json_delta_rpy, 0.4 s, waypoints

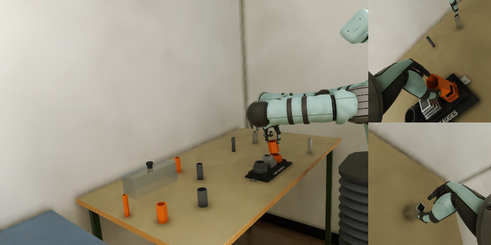R 740 -287 94, 0 0 -100, 88 -48 0, 25, tips 13 13 104, 13 65 105, 5 37 62. L 497 -5 117, -7 -12 -99, -100 1 7, 22, tips 13 -15 104, 13 -63 105, 5 -38 53. Base. Camera -72 1208 507, 66 -72 -20, -75 -66 -8

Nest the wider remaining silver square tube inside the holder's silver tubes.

{"right": {"position": {"x": -0.6, "y": 0.0, "z": -10.5}, "rotation": {"roll": -0.1, "pitch": -0.2, "yaw": 0.0}, "grip": 0.28, "thumb": {"thumb_x": -0.5, "thumb_y": 3.0, "thumb_z": 0.0}, "index": {"index_x": 0.5, "index_y": -3.0, "index_z": 0.0}, "middle": {"middle_x": 0.0, "middle_y": 0.0, "middle_z": 0.1}}, "left": {"position": {"x": -1.9, "y": -0.3, "z": -5.3}, "rotation": {"roll": -0.2, "pitch": -0.4, "yaw": 0.0}, "grip": 0.09, "thumb": {"thumb_x": 1.0, "thumb_y": -12.7, "thumb_z": -2.1}, "index": {"index_x": 1.2, "index_y": 12.1, "index_z": -2.1}, "middle": {"middle_x": 0.0, "middle_y": 0.0, "middle_z": -0.1}}}
